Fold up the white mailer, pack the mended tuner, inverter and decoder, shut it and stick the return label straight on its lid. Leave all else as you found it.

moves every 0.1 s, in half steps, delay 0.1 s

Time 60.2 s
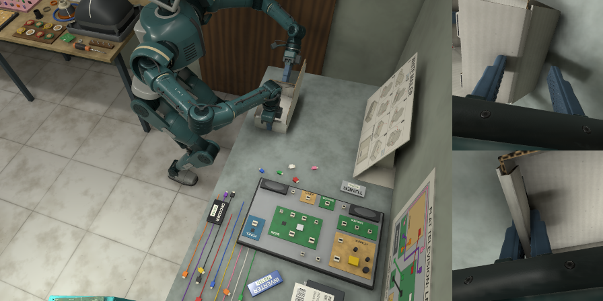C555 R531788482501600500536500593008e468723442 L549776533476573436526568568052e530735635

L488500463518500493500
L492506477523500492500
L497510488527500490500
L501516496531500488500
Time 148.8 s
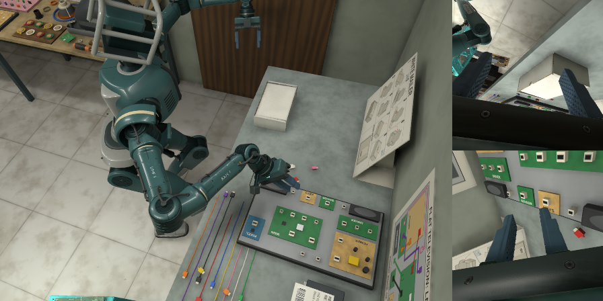C555 R542758385570569481434573518030e442715349 L512757573499585447600500498085e438719611

R467512398497506488500
R465512396496506489500e409532491
R465512396496504489500e414534498
R465512396497504490500e416534502
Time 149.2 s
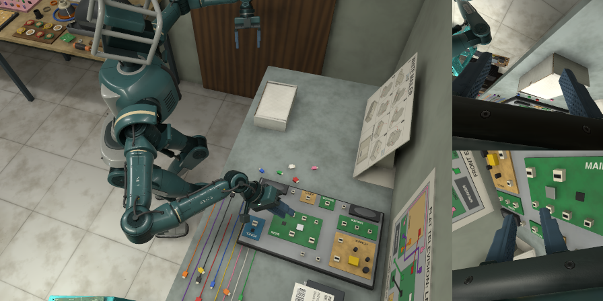C555 R534760363574562476440578519030e422722347 L512757573499585447600500498085e438719611

R465512396497506490500
R465512396496506489500
R465514396496504489500
R469514394496504489500e456510509
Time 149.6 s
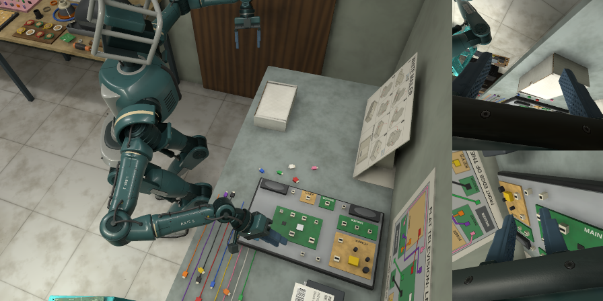C555 R527763341578556472447583518030e408726349 L512757573499585447600500498085e438719611

R481520393497504490500e478508506
R496528399499504492500
R521534423
R539534449
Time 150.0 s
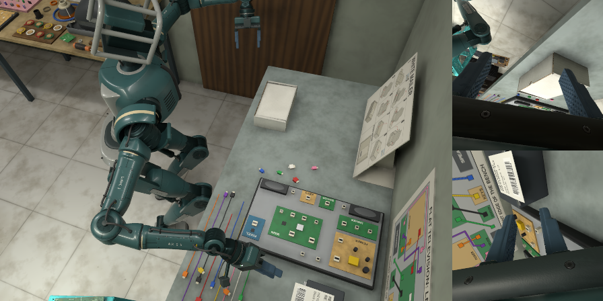C555 R524768319581550469453587518030e408725348 L512757573499585447600500498085e438718611

R531520476
R513508492
hold
hold
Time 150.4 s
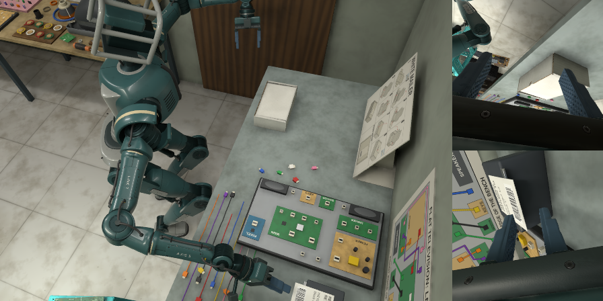C555 R529772314581550469453587518030e414724348 L512757573499585447600500498085e438718611

hold
hold
R499502502
hold
hold
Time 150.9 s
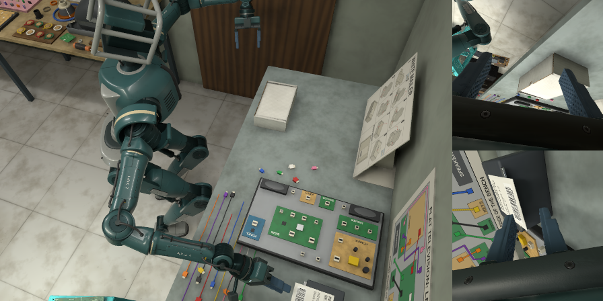C555 R529772314581550469453586518030e414724348 L512757573499585447600500498085e438718611

hold
R520502490
R538504479
R541504478
R529502482
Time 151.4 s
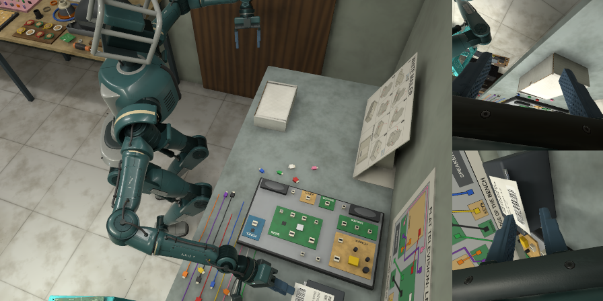C555 R534772312581550469453587518030e422721347 L512757573499585447600500498085e438718611

R514500491
R505500496
hold
hold
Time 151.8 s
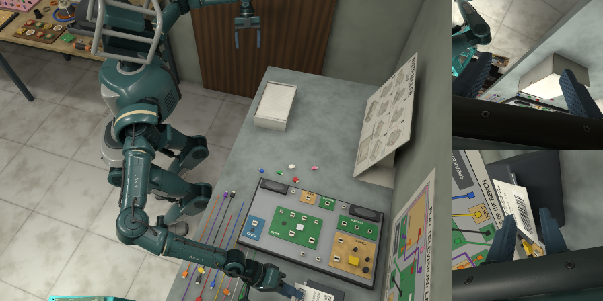C555 R537773310581550469453587518030e424720347 L512757573499585447600500498085e438718611

R500500500500500500470
hold
hold
hold
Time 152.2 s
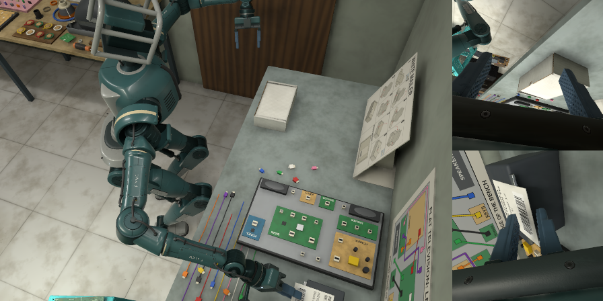C555 R537773310581550469453587518014e424720347 L512757573499585447600500498085e438718611

hold
hold
R494520501
R497506500
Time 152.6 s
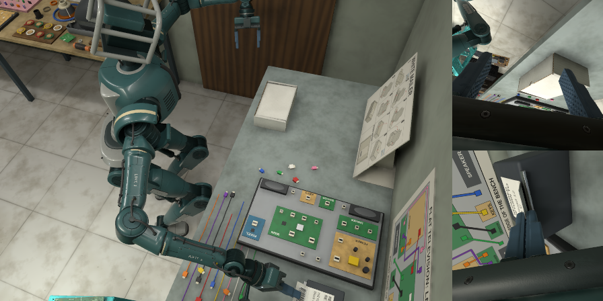C555 R537770310582547469456588517000e424721347 L512757574499585447600500498085e438718611

R500488500
R504470498
R510456497
R516456495
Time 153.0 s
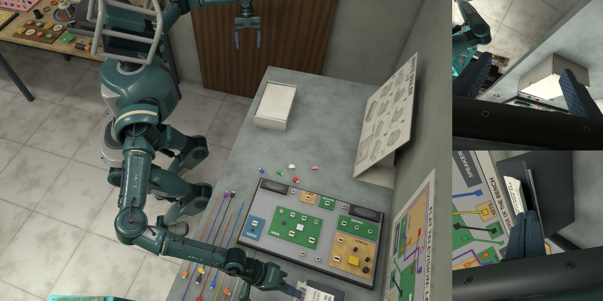C555 R538766309581550469454587518000e424720347 L512757573499585447600500498085e438718611

R520454493
R514454495e507502500
R501454498e494508501
R485450504
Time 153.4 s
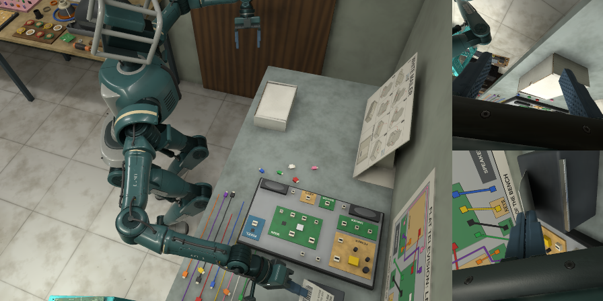C555 R541756308581550469453586518000e425720347 L512757573499585447600500498085e438719611

R475450516
R489468554
R509488592
R521500611
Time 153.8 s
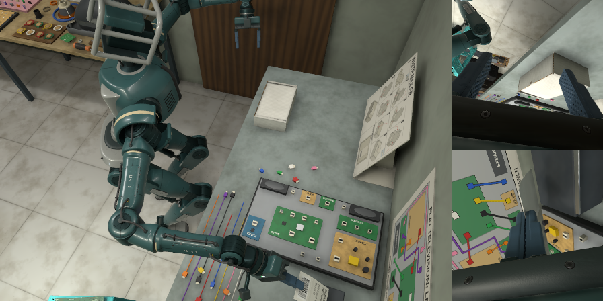C555 R538748316581550469453586518000e420721347 L512757573499585447600500498085e438719611

R521500611
R520500613
R519500612500498500500
R520500613
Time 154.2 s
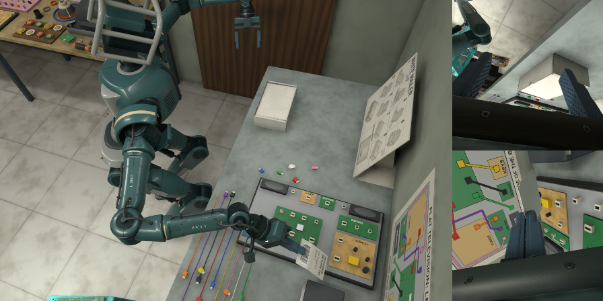C555 R543748340581550469453587518000e425720347 L512757573499585447600500498085e438719611

R520502613
R521502611
R520500613
R519500612e574478515 Le502500501
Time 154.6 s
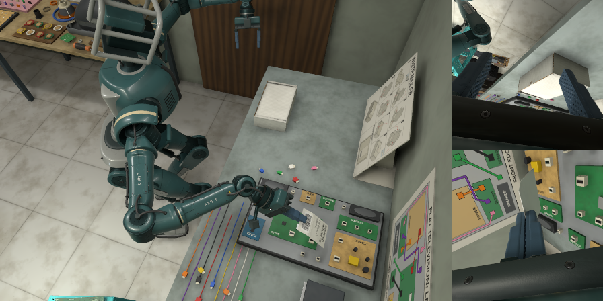C555 R547748364581550470453587518000e437717348 L512757573499585447600500498085e438719611

R517500613e580474523
R516500612500498500500e583472530
R510502610
R506500612
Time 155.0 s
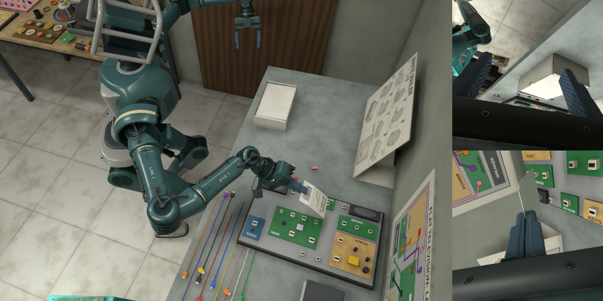C555 R551748388581550470453587518000e454711354 L512757573499585447600500498085e438719611

R503502615
R501500611e584478558
R496502612e582478567
R491500611e577480573
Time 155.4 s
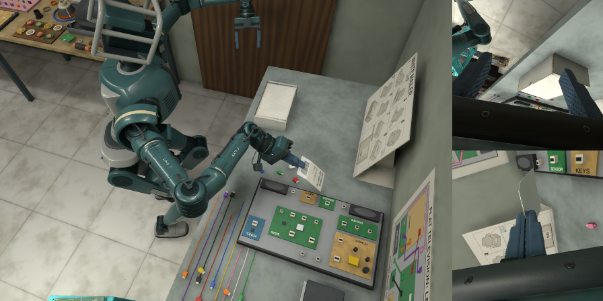C555 R551748412581550470453587518000e472707366 L512757573499585447600500498085e438719611

R487502613499498502500
R484500611
R481500611
R479500612
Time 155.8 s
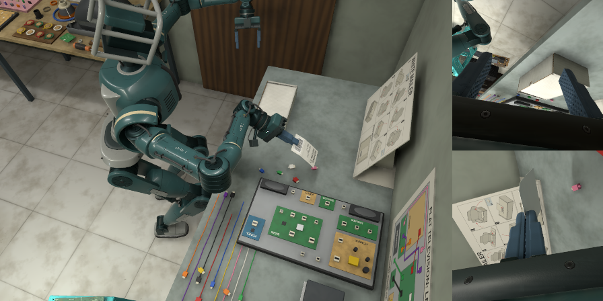C555 R548748437581550471453586517000e487705384 L512757573499585447600500498085e438719611

R477502610e550496600
R477502610e542498604
R476504612e534502611
R477506610500498500500
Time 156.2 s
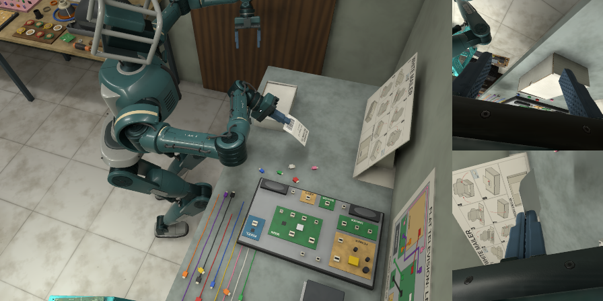C555 R543749464581551471452586517000e497705406 L512757573499585447600500498085e438719611

R479504612
R480510610e509510607
R480514610e498492616
R483516610500498497500e489494614
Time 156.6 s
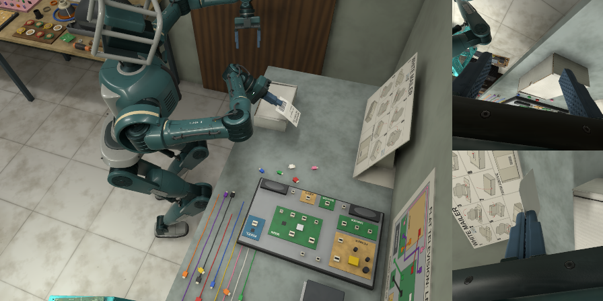C555 R539750484581551471452586517000e499706430 L512757573499585447600500498085e438719611

R485518609e483508610
R489522597
R491520578
R495512546
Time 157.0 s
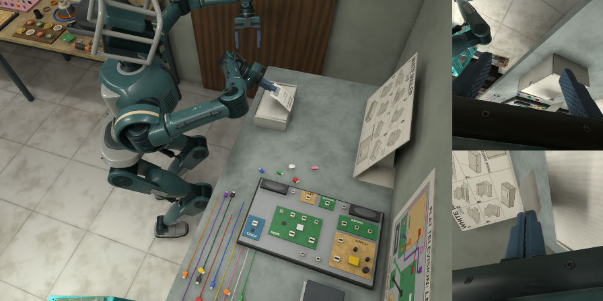C555 R536754506582550471453587516000e495709451 L512757573499585447600500498085e438719611

R498504516
hold
hold
hold
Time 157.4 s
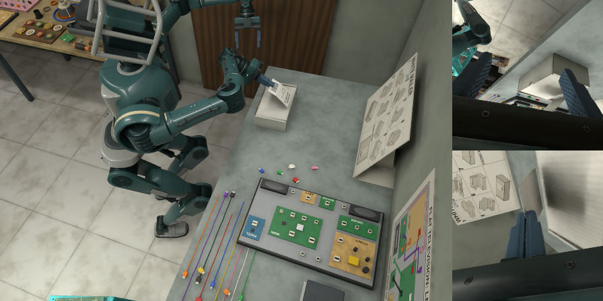C555 R535755510582550472453587516000e494710453 L512757573499585447600500498085e438719611

hold
R501500498
hold
R501500498
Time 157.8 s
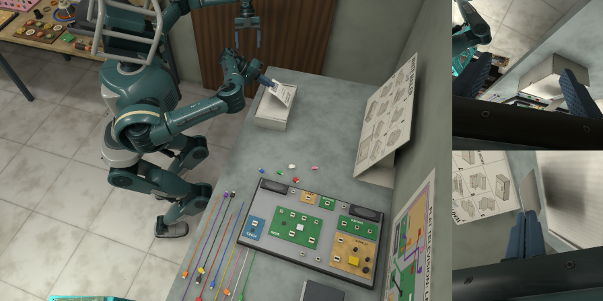C555 R536755510582550472453587516000e494710453 L512757573499585447600500498085e438719611

hold
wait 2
R500518497
R497538498
R489548502
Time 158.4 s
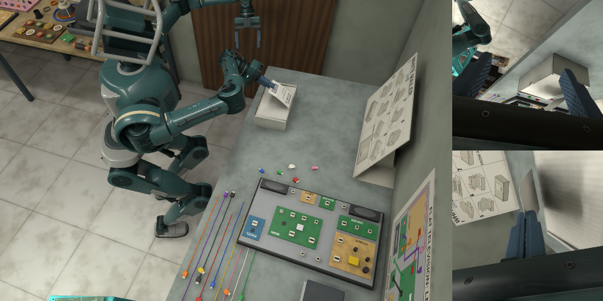C555 R535759509582550472453587516000e494712453 L512757573499585447600500498085e438719611

R480546507
R477544508
R481542506
R489536504
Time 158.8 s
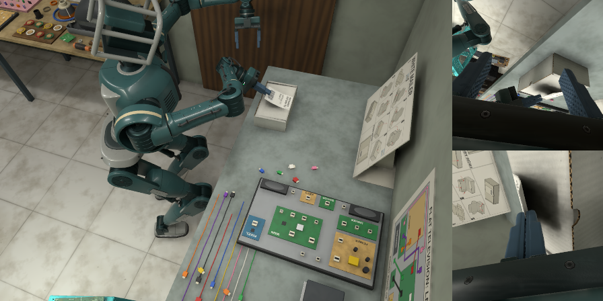C555 R531769511582550472453587516000e493718455 L512757573499585447600500498085e438719611

R493528502
R496514502
R499504502502500501522
R504494498
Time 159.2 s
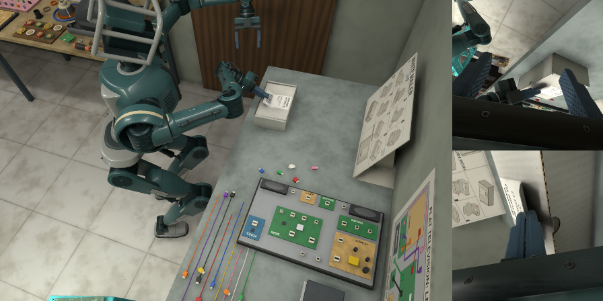C555 R531773511582550472453587516001e493721456 L512757573499585447600500498085e438719611

R507488498e502486497
R507490498 Le500498500
R503494500
hold
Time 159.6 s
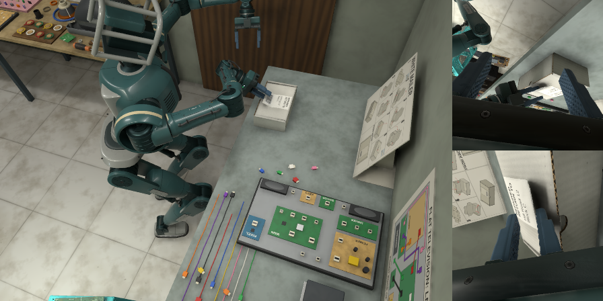C555 R532770511582550472453586517022e493718456 L512756573499585447600500498085e438719611

R500502500
hold
hold
R486500505
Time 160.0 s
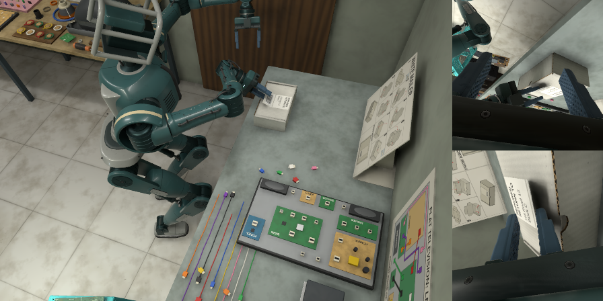C555 R532771511582550472453586517022e493718456 L512757573499585447600500498085e438719611

R474500508
R466496512
R472488511499500502500
R499472502503500512500
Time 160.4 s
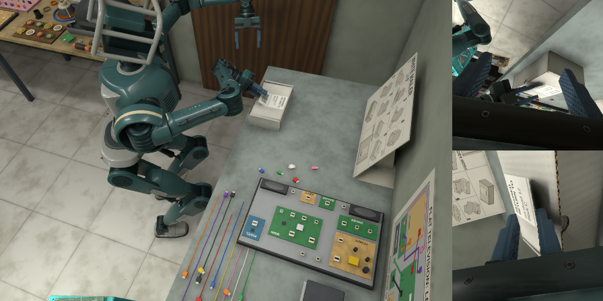C555 R526770513582551472452586517022e492719458 L512757573499585447600500498085e438719611

R534458488507500520478
R564470478510500527500
R581494476510500527500
R585512474510500527500
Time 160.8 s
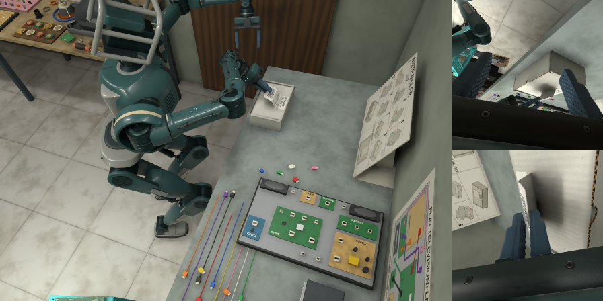C555 R537763509572565475438576522004e496715449 L512757573499585447600500498085e438719611

R575528477510500530500
R560542483509498532500
R546538485510500527500
R524536491506500515500
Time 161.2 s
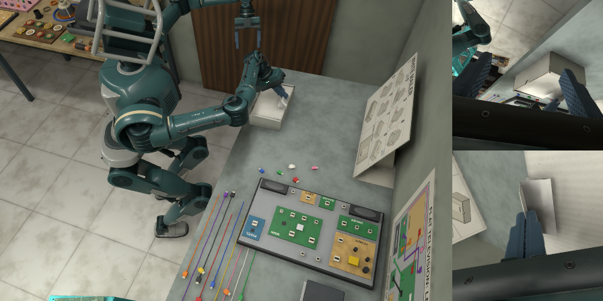C555 R551770505556580480424559526000e497719444 L512757573499585447600500498085e438719611

R510532497
R500522500
R497512500499500502500
R497502500
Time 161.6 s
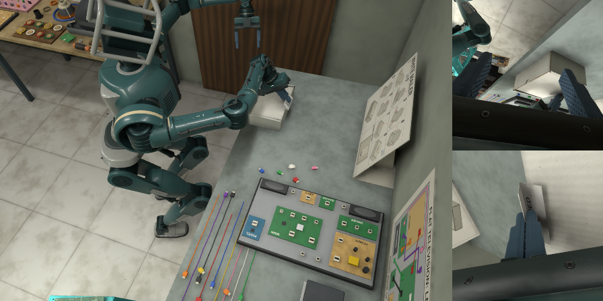C555 R552773504555581481423558527000e497721444 L512756573499585447600500498085e438719611

R493492502e500486503
R460492513 Le500500500
R430500523
R443512519
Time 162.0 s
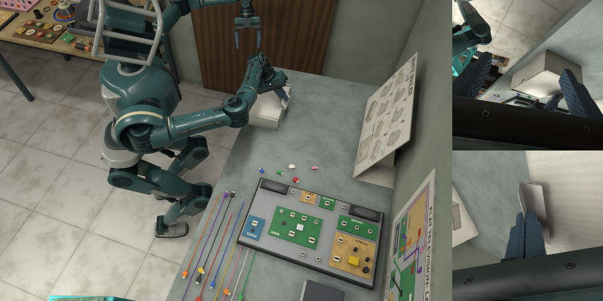C555 R543772507555582481423558527000e497718445 L512756573499585447600500498085e438719611

R477524508
R497520500
R500514500
R500504500
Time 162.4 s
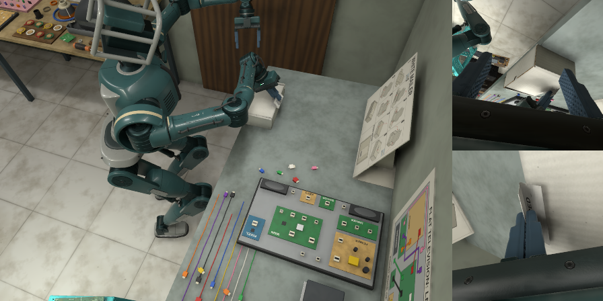C555 R542773508555581481423558527000e497719445 L512757573499585447600500498085e438719611

R493494502
R465494514
R439500521
R451514515
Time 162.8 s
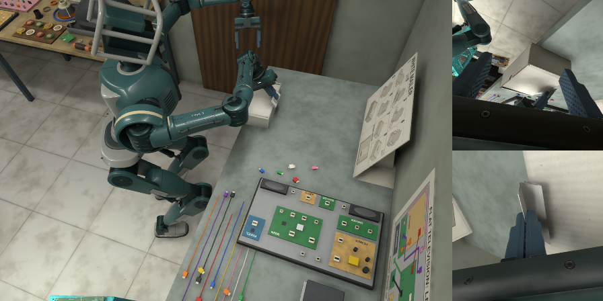C555 R536772510554582481423558527000e497719446 L512757573499585447600500498085e438719611

R481524506
R497520500
R497518500
hold
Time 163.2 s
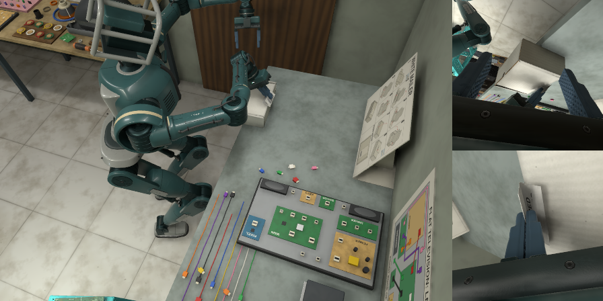C555 R533773511555581481424559527000e496720447 L512756573499585447600500498085e438719611

hold
L481522468497492500496
R497518500499498504500 L460544437494484498500
L449552424492482497496
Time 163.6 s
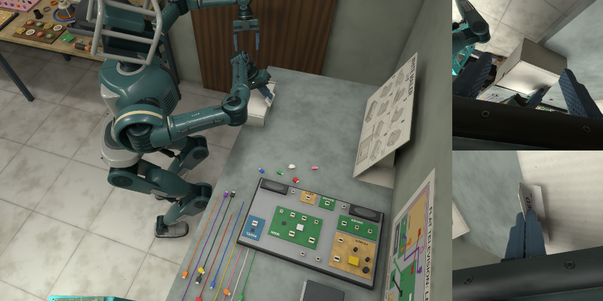C555 R533773511556581481424559527000e496720447 L508761567502584445600499503081e433720613

L453552422491482498496
L459552419491482498500
L463552417491480498496
L473548412490480497500
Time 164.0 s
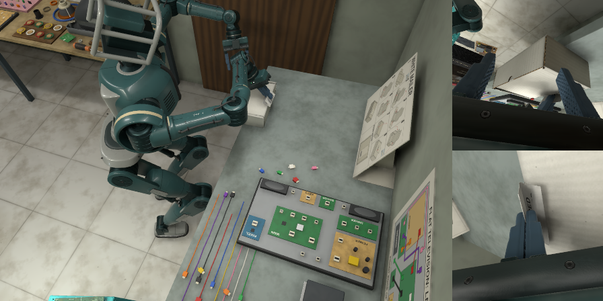C555 R533773511556581481424559527000e496720447 L498772550512580441598498517073e424722615

L484548408490482497496e508506499
L497544408492482497500e530512493
L507538410492482497496
L506542412490484500500
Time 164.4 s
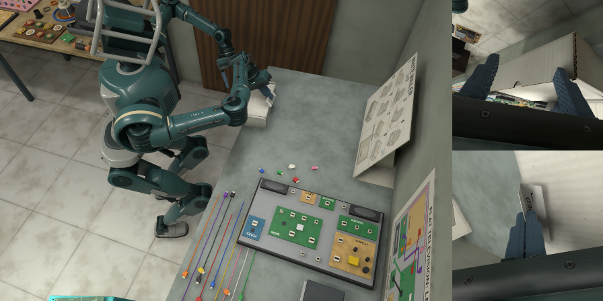C555 R535773509556580480425560527000e497720446 L497778533525576440594495533064e427724614

R488518513 L505546424491488506496
R489510514 L506542449494496508500
R496496509504498508500 L510522473496502505496
R506480502501498498500
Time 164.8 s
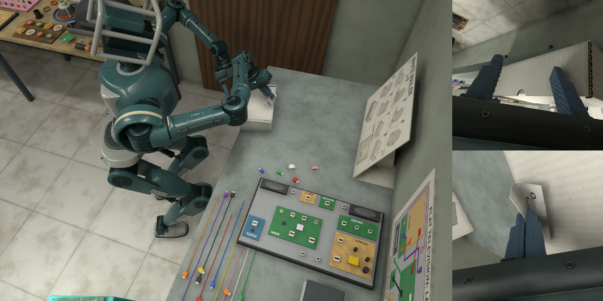C555 R535772510556580480424560526000e496719447 L497784523529573438592498540054e432728612

R521464496497498488500 L505504496500502503496
R530458490494500481500
R527460490494500481500 L502500501500502500496
R516474495497500488500
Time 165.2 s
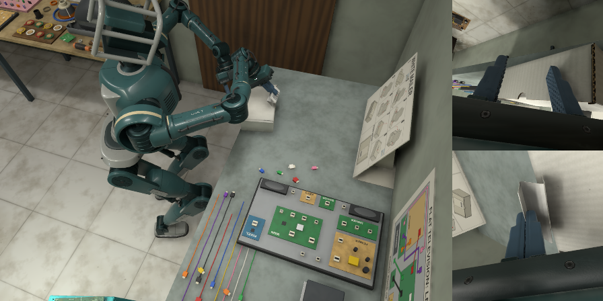C555 R540764508565572478431569523000e496715447 L497784522528573438592498539046e433728612

L500500500500500500496
L500500500
L500500500500500500496
hold
